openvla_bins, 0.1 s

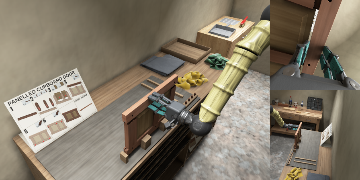R 86 52 946, -76 -39 52, 0 -80 -61, 45. Base. Camera 918, 0 -79 -61

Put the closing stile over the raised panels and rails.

128 129 129 128 128 128 80 128 128 128
